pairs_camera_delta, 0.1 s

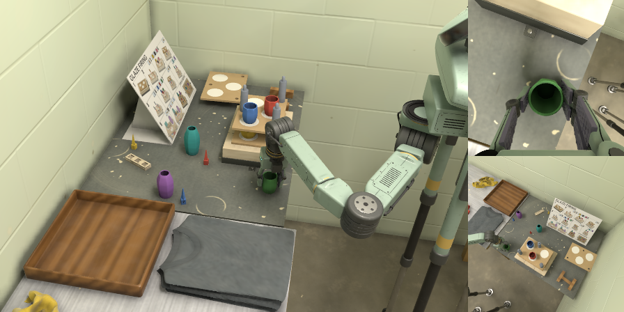R 118 81 1791, -7 64 76, 99 -7 15, 53. Base. Camera 1158, 3 -81 -59

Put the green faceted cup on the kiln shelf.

position x=+0 y=-7 z=-5 grip=-10 | base forward=+0 left=+0 turn_left=+0.0
